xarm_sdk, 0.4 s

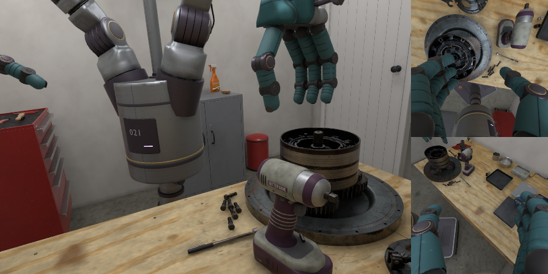R 644 -21 1242, 4 80 -60, 100 -3 3, 202, tips 0 -119 232, 37 116 235, 0 116 235, -37 116 235. L 363 578 1162, 12 6 -99, 86 -51 7, 118, tips 0 70 234, 37 -76 235, 0 -76 235, -37 -77 235. Camera 998 627 1265, -88 -37 -29, -37 93 -8
right.set_servo_cartesian([643.7, -20.6, 1242.1, 177.3, -53.4, 90.6])
right.set_gripper_position(850)
right.move_thumb(0.0, -119.0, 232.1)
right.move_index(36.8, 116.3, 234.7)
right.move_middle(0.0, 116.3, 234.7)
right.move_ring(-36.8, 116.3, 234.7)
left.set_servo_cartesian([362.7, 577.6, 1161.8, 176.1, -6.4, 59.4])
left.set_gripper_position(497)
left.move_thumb(0.0, 70.3, 234.3)
left.move_index(36.8, -76.3, 235.1)
left.move_middle(0.0, -76.0, 235.1)
left.move_ring(-36.8, -76.5, 235.2)

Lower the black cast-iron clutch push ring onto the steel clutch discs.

right.set_servo_cartesian([644.1, -19.6, 1241.9, 177.1, -53.4, 90.6])
left.set_servo_cartesian([341.0, 574.9, 1182.1, 179.4, -9.0, 59.4])
left.set_gripper_position(748)
left.move_thumb(0.0, 106.3, 231.5)
left.move_index(36.9, -103.8, 234.5)
left.move_middle(0.0, -103.2, 234.4)
left.move_ring(-36.9, -104.0, 234.6)
